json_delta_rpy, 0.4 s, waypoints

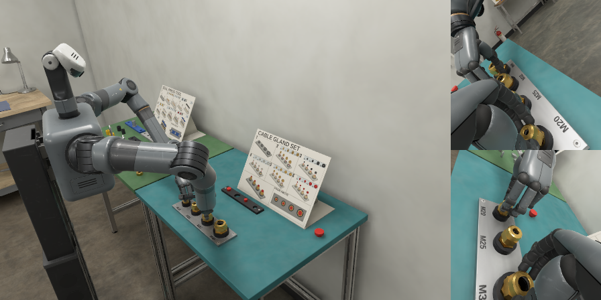R 446 -73 60, 0 0 -100, 41 91 0, 31, tips 16 21 123, 25 69 124, 6 68 124, -13 41 60. L 410 92 58, 1 1 -100, -8 100 1, 18, tips 17 -29 123, 25 -64 124, 6 -63 124, -13 -41 61. Base. Camera 68 -1247 959, 34 82 -45, 90 -42 -9

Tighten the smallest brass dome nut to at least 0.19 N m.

{"right": {"position": {"x": -0.8, "y": -0.1, "z": -3.0}, "rotation": {"roll": 0.1, "pitch": 0.5, "yaw": -27.5}, "grip": 0.17, "thumb": {"thumb_x": 2.6, "thumb_y": 16.6, "thumb_z": -3.7}, "index": {"index_x": -0.9, "index_y": -7.4, "index_z": -1.8}, "middle": {"middle_x": 0.0, "middle_y": -6.2, "middle_z": -2.3}, "ring": {"ring_x": 0.0, "ring_y": 1.0, "ring_z": -3.0}}, "left": {"position": {"x": -0.1, "y": 0.4, "z": -2.1}, "rotation": {"roll": -0.6, "pitch": 0.6, "yaw": -42.6}, "grip": 0.03, "thumb": {"thumb_x": 1.1, "thumb_y": -14.4, "thumb_z": -3.7}, "index": {"index_x": -1.0, "index_y": 7.0, "index_z": -2.1}, "middle": {"middle_x": 0.0, "middle_y": 6.3, "middle_z": -2.6}, "ring": {"ring_x": 0.0, "ring_y": -1.0, "ring_z": -3.9}}}
